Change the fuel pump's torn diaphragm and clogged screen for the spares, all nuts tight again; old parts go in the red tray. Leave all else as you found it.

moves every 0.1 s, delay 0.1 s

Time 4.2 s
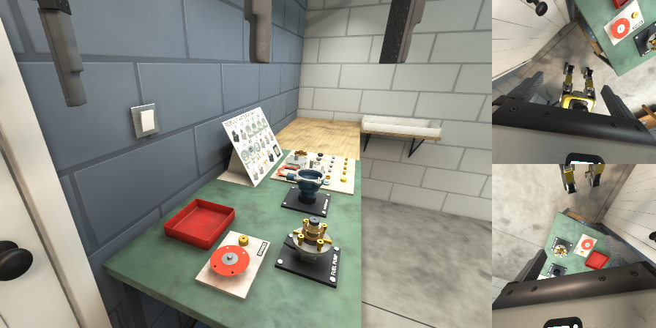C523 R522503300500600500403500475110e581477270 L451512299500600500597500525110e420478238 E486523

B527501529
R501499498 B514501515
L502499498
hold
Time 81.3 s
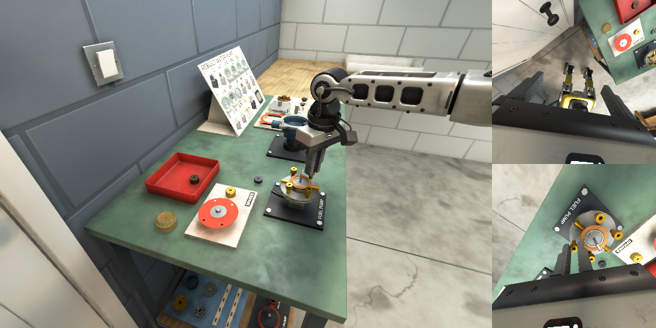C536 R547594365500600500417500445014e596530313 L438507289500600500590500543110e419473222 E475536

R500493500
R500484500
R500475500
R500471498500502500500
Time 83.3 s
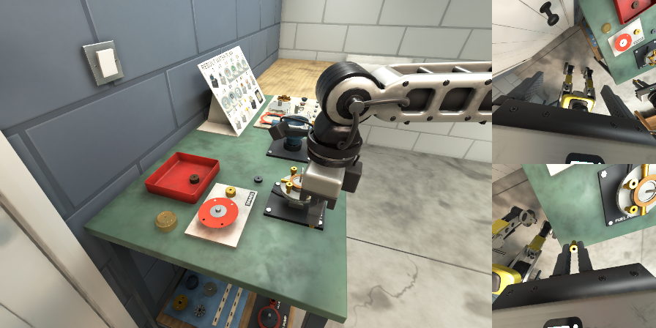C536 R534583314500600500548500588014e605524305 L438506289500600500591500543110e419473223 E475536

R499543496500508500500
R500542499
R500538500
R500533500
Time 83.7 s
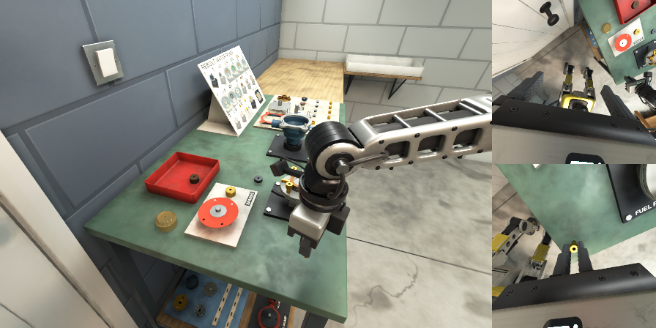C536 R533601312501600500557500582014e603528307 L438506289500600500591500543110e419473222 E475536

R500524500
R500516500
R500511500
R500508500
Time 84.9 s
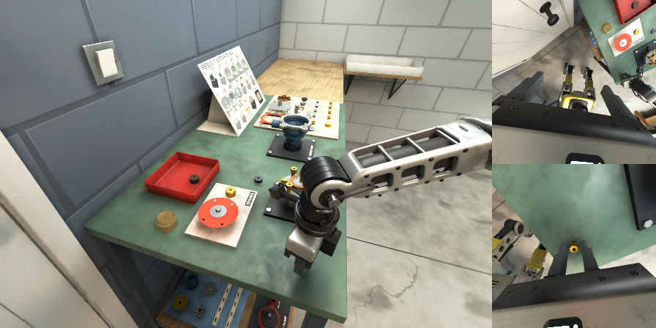C536 R533613312500600500557500582026e601534310 L438506289500600500591500543110e419473223 E475536

hold
R500489500
R500478500
R500471500
R500468500
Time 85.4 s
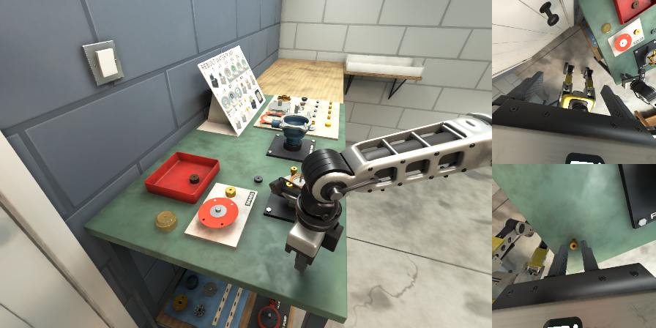C536 R533608312500600500557500582026e602532309 L438506289500600500590500543110e419473222 E475536

R500466500
R500466501500502500500
R500466505500510500500
R499467511500521500500e500487498
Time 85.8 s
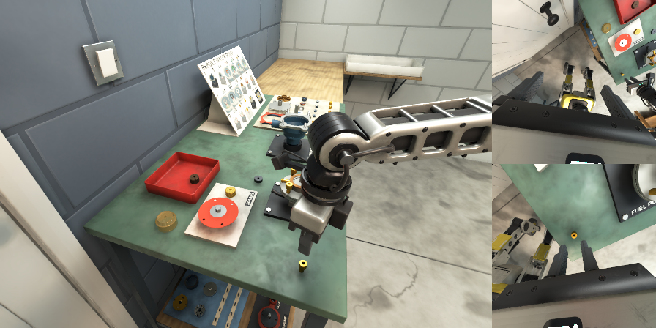C536 R533594312500600500558500581026e605529306 L438506289500600500590500543110e419473223 E475536

R499474520500536500500e495487501
R498483528500549499500
R498493531499555500500
R498498531500557500500
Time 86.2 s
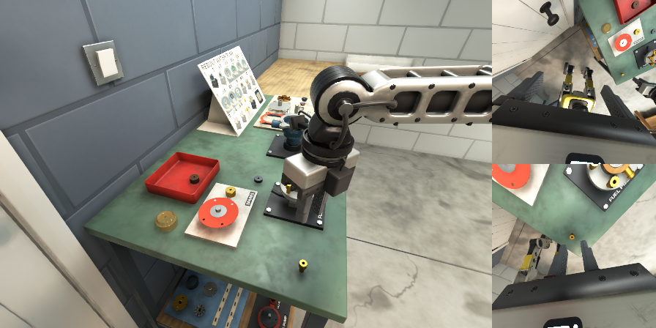C536 R533582320500600500590500543026e603524307 L438506289500600500591500543110e419473223 E475536

R498500531500558500500e490495507
R498500531500558500500e490494507
R498500531501557500500e489494507
R498500531501557500500
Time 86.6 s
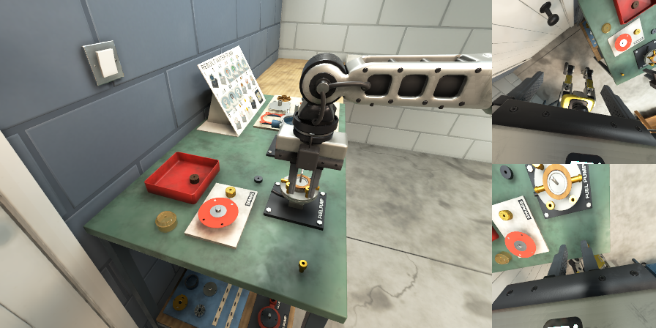C536 R532582334500600499591500459026e600523309 L438506289500600500591500543110e419473222 E475536

R498500531500557500500
R498502530500556500500
R499511526500548500500
R499519520500537500500e489501507
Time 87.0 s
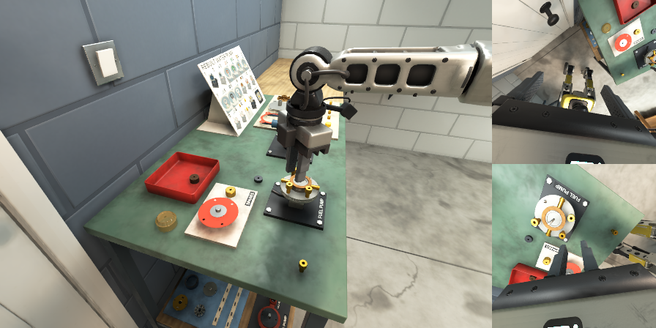C536 R531582347500600500529500404026e594521313 L438506289500600500590500543110e419473222 E475536

R499524511500521500500
R500524504501507500500
R501521500
R500514499
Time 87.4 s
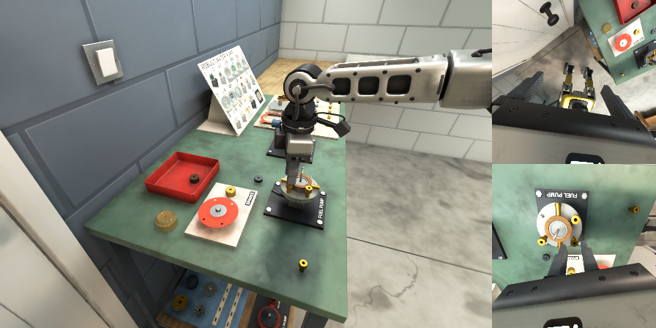C536 R531591353500600500494500400026e591523315 L438506289500600500591500543110e419473223 E475536

R499507500500500500500
R500503500500500500474
hold
hold
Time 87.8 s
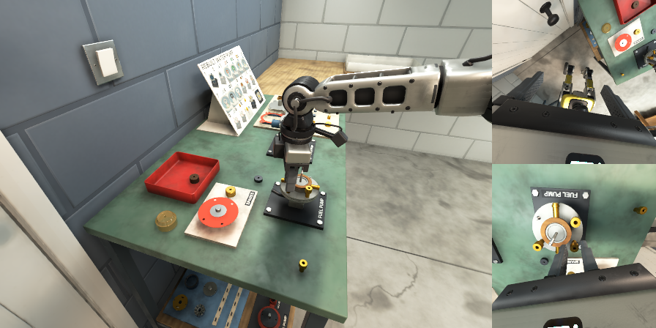C536 R531595353500600500494500400025e591524316 L438506289500600500591500543110e419473223 E475536

hold
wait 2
R500500500500476500500
R500500500500452500500
R500500500500443500500
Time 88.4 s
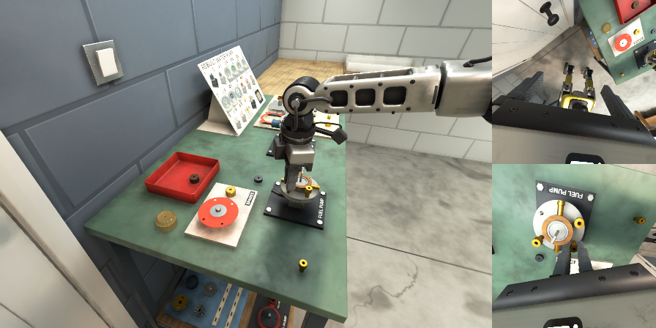C536 R531595353500600500518500402014e591525316 L438506289500600500591500543110e419473223 E475536

R500500500500443500500e500499500
R500500500500442500500
R500500500500442500500
R500500500500442500500
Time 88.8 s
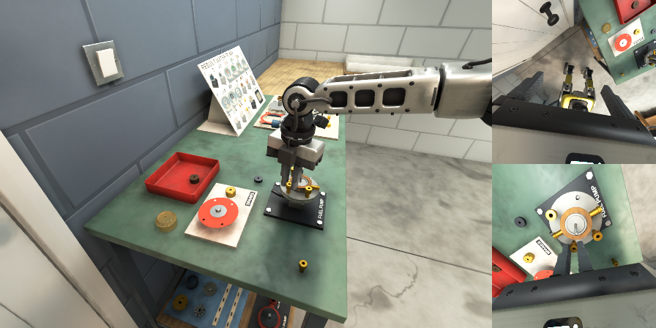C536 R531595353500600500580500441014e591526316 L438506289500600500591500543110e419473223 E475536

R500500500500442500500
R500500500500442500500e500500500
R500500500500442500500
R500500500500442500500
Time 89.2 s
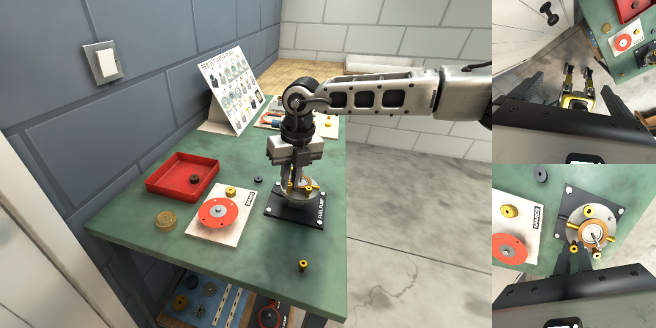C536 R531595353500600500594500533014e591527316 L438506289500600500590500543110e419473223 E475536

R500500500500443500500
R500500500500443500500e501498499
R500500500500442500500
R500500500500442500500
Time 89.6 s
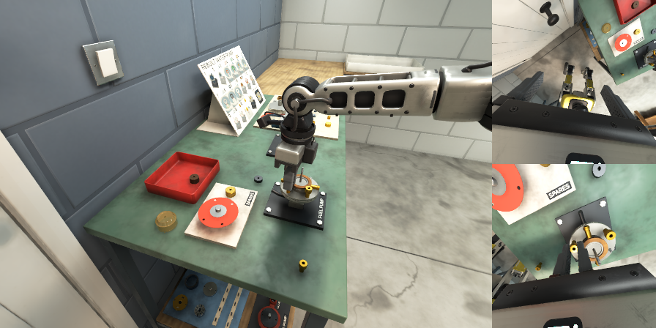C536 R531595353500600500537500593014e591527316 L438506289500600500590500543110e419473223 E475536

R500500500500442500500
R500500500500442500500
R500500500500442500500e500500500
R500500500500442500500
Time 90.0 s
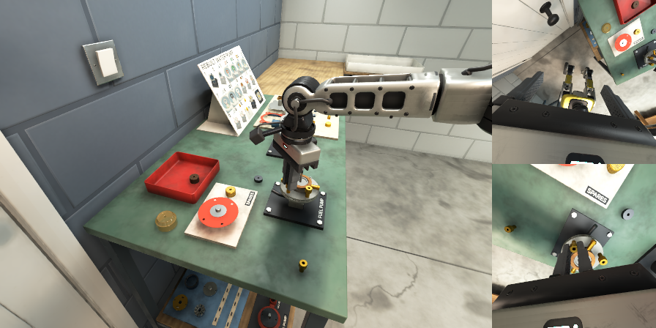C536 R531595353500600500462500593014e591528316 L438506289500600500591500543110e419473223 E475536

R500500500500442500500
R500500500500443500500
R500500500500443500500e500499500
R500500500500442500500
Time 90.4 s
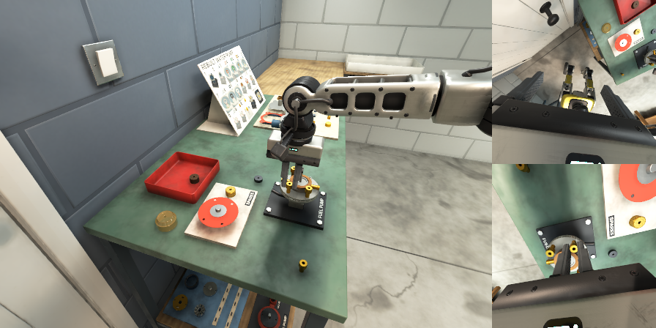C536 R531595353500600500402500522014e592529316 L438506289500600500591500543110e419473223 E475536

R500500500500442500500
R500500500500442500500
R500500500500446500500
R500500500500466500500e499497500
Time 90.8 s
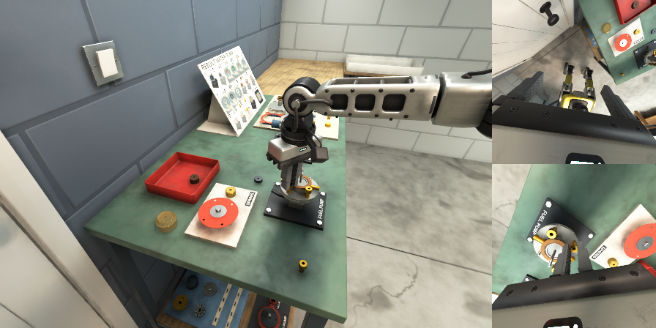C536 R531595353500600500420500440014e592530316 L438507289500600500590500543110e419473222 E475536

hold
R500500500500498500500
hold
hold
R500500500500525500510
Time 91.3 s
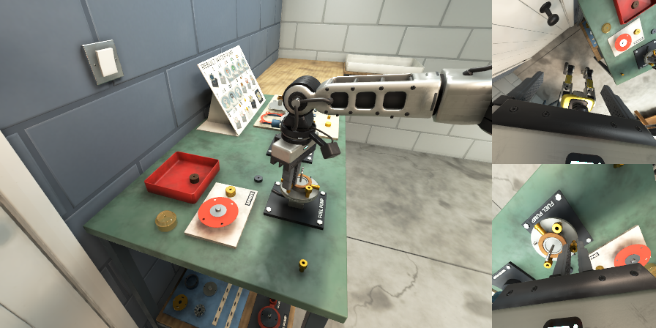C536 R531595353500600500433500425014e592528316 L438506289500600500591500543110e419473223 E475536

R500500500500549500500
R500500500500559500500
R500500500500560500500
R500500500500560500500e498497501
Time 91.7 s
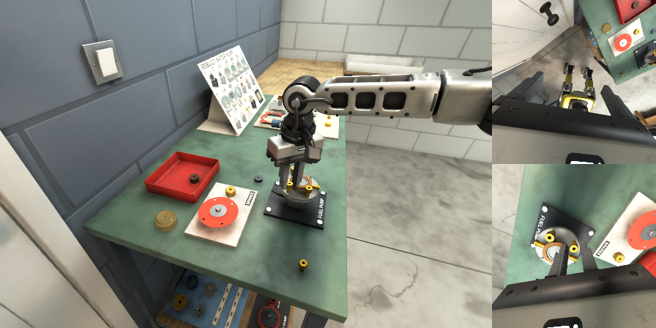C536 R531595353500600500403500474024e592529316 L438506289500600500591500543110e419473223 E475536

R500500500500559500500
R500500500500559500500
R500500500500560501500
R500500501500560501500e499496500
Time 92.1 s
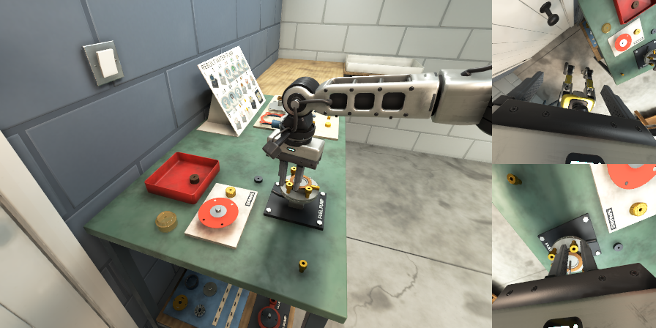C536 R531595353500600500419500558024e591529316 L438506289500600500590500543110e419473223 E475536

R500500500500559500500
R500499500500559500500
R500500500500560500500
R501500500500560500500
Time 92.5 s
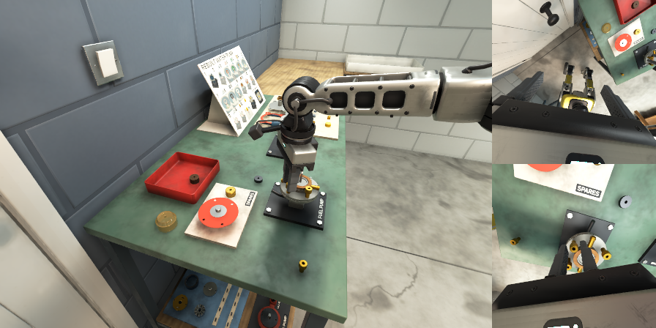C536 R531595353500600500494500600024e591528316 L438506289500600500590500543110e419473223 E475536

R500500500500559500500e499497500
R500500500500559500500
R500500500500560500500
R500500500500560500500
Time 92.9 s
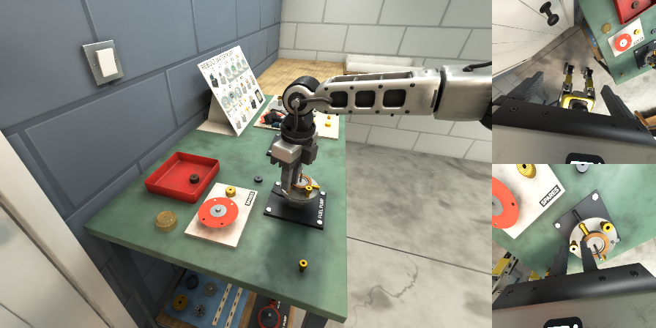C536 R531595353500600500574500567024e591527316 L438506289500600500590500543110e419473223 E475536

R500500500500559500500e499496500
R500500500500559500500
R500500500500560500500
R500500500500560500500
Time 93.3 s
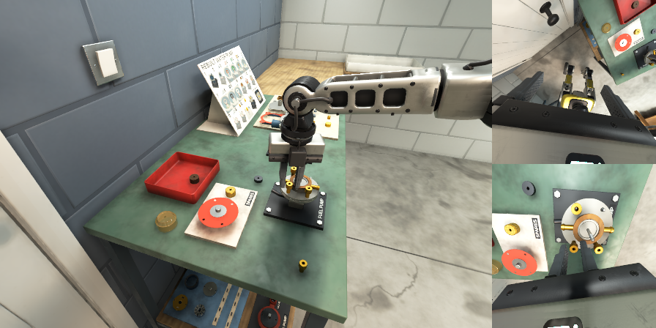C536 R531595353500600500599500485024e591526316 L438506289500600500591500543110e419473223 E475536

R500500500500559500500e499496500
R500500500500559500500
R499500500500560500500
R500500500500560500500
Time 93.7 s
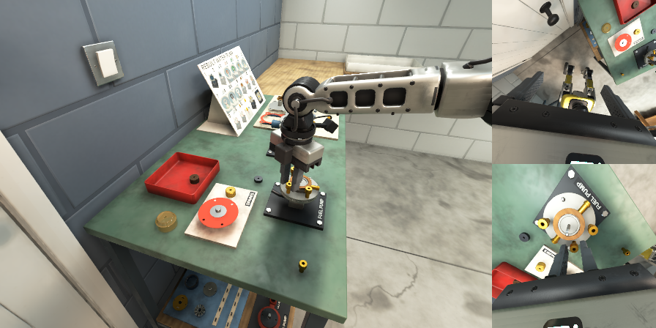C536 R531595353500600500560500420024e591525316 L438506289500600500591500543110e419473222 E475536

R500500500500551500486e499497500
R500500500500510500500
R500500500500466500500
R500500500500445500500
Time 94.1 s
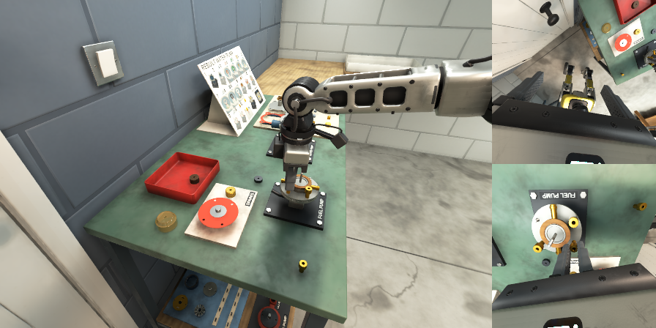C536 R530595353500600500494500400014e591525316 L438507289500600500590500543110e419473223 E475536

R500500500500440500500e500501500
R500500500500440500495
R500500500500440500500
R500500500500440500500
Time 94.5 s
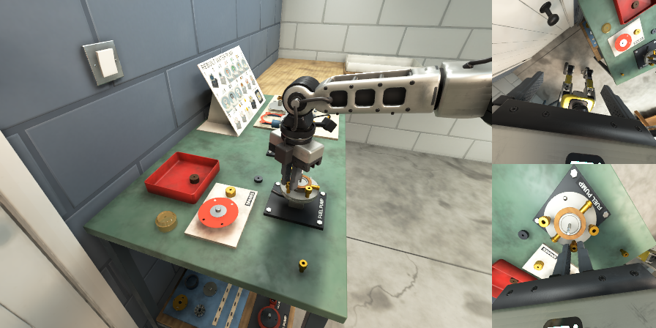C536 R531595353500600500571500430014e591526316 L438506289500600500590500543110e419473223 E475536

R500500501500440500500e500500500
R500500501500441500500
R500500501500441500500
R500500500500440500500
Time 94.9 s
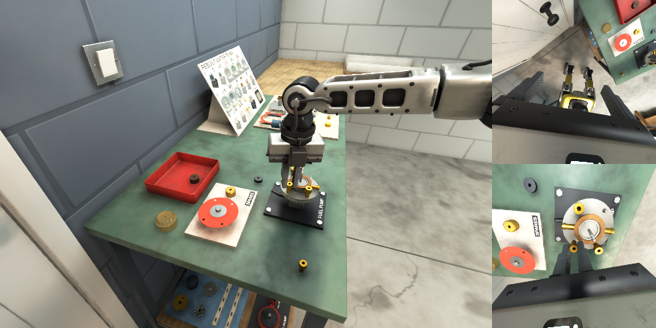C536 R531595353500600500599500512014e591526316 L438506289500600500591500543110e419473223 E475536

R500500500500440500500e502501499
R500500500500440500500
R500500501500440500500e500499500
R500500501500441501500
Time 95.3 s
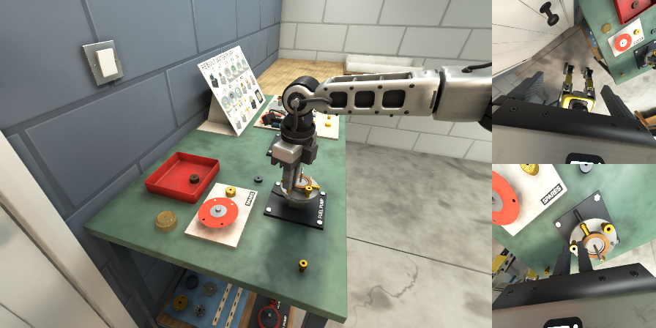C536 R531595353500600500553500585014e591527316 L438506289500600500590500543110e419473223 E475536

R500500500500441501500
R500500500500440500500
R500500500500440500500e500500500
R500500500500440500500
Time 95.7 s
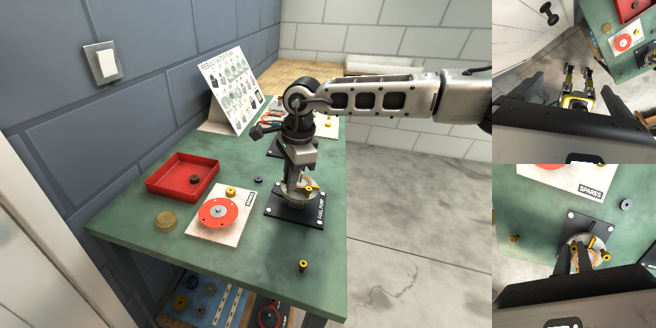C536 R531595353500600500479500598014e592529316 L438507289500600500590500543110e419473222 E475536

R500500500500440500500
R500500500500441500500
R500500500500441500500e500500500
R500500500500440500500
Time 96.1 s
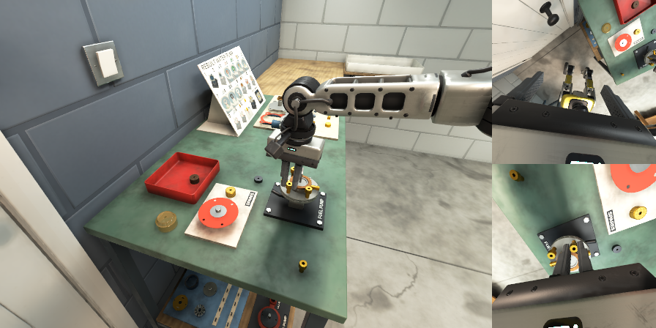C536 R531595353500600500406500535014e592529316 L438507289500600500590500543110e419473222 E475536

R500500500500440500500
R500500500500440500500e500501500
R500500500500444500500
R500500500500465500500
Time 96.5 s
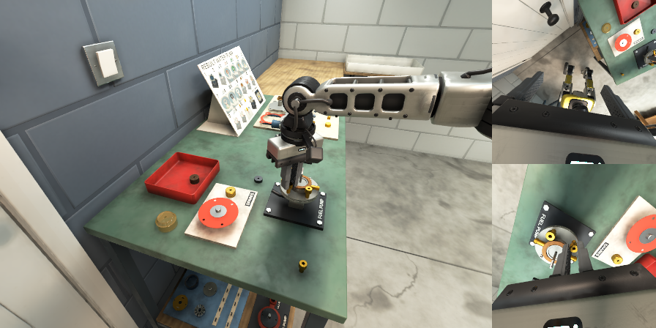C536 R531595353500600500414500448014e592529316 L438507289500600500590500543110e419473222 E475536

hold
R500500500500498500500
hold
hold
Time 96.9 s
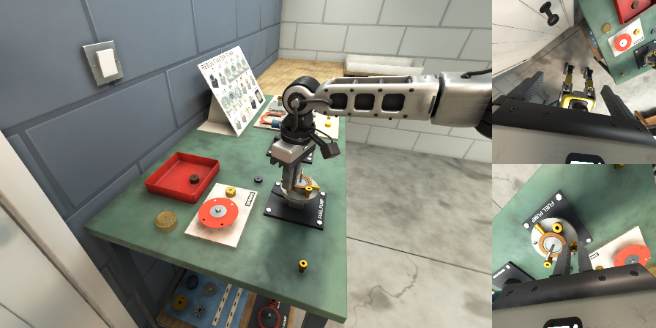C536 R531595353500600500434500425014e592530316 L438507289500600500590500543110e419473222 E475536

R500500500500525500510
R500500500500550500500e501497499
R500500500500559500500
R500500500500559500500
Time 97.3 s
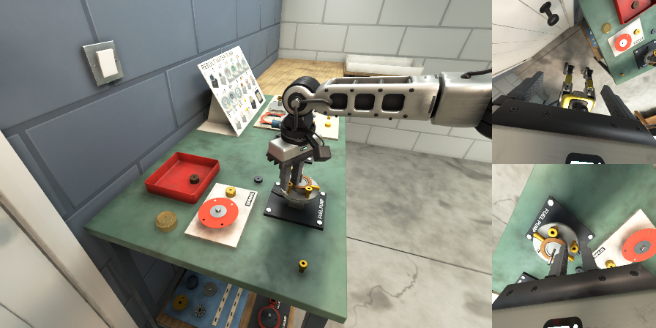C536 R531595353500600500412500453024e592529316 L438506289500600500590500543110e419473222 E475536

R500500500500560500500e501497499
R500500500500560500500
R500500500500559500500
R500500500500560500500
